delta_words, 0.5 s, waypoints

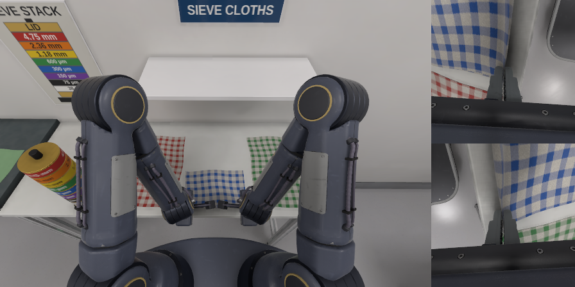R 107 723 257, 0 94 34, 0 -34 94, 2. L -102 723 257, 0 94 34, 0 34 -94, 2. Base. Head 0 52. Camera 747, 0 79 61, 100 0 0

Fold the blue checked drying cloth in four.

R right 0 open 22 L right 0 tipaway 0 open 22 B500500500
